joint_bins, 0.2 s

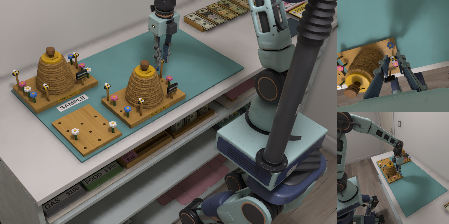R joints 4 23 9 106 -4 51 7, 494 28 129, 0 1 -100, -1 -100 -1, 24. Torso joints 313. Base. Camera -430 916 1021, 52 -53 -67, -68 -73 5

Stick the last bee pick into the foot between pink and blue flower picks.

128 129 128 129 128 127 128 27 128 128 128 128
